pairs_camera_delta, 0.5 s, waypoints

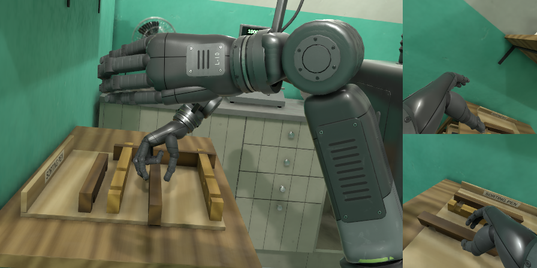R -105 96 1049, -6 98 -19, -99 -8 -13, 34, tips 15 22 124, 24 71 125, 6 71 125, -10 40 66, -21 39 60. L -60 -80 565, -44 9 89, 90 5 44, 96, tips 15 12 123, 21 -106 124, 4 -106 125, -13 -107 122, -28 -104 102. Base. Camera 406, 11 -97 -22

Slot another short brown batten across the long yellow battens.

R: position x=-3 y=+19 z=+4 rotation rx=+0.3 ry=+0.5 rz=+0.0 thumb thumb_x=+0 thumb_y=+0 thumb_z=+0 index index_x=+0 index_y=+0 index_z=+0 middle middle_x=+1 middle_y=+0 middle_z=+0 ring ring_x=+0 ring_y=+0 ring_z=+0 little little_x=+0 little_y=+0 little_z=+0 | L: position x=-1 y=+0 z=+0 | base forward=+0 left=+0 turn_left=+0.0
